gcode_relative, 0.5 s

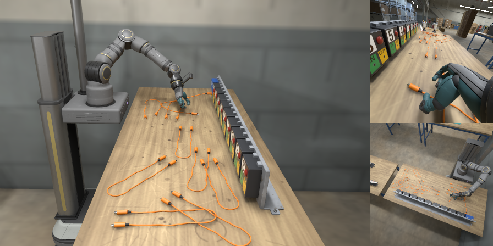R 508 -34 896, 54 -19 -82, -37 -93 -3, 22, tips 13 15 91, 13 63 91, 6 36 62. Base. Camera 447 -1447 1422, 3 92 -40, 100 -2 3

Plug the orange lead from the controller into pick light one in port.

G91 G1 X16.1 Y-5.9 Z-25.9 A-0.1 B0.0 C-0.5 S11.3
M100 (thumb) 0.6 6.2 0.1
M100 (index) 0.6 -10.0 0.0
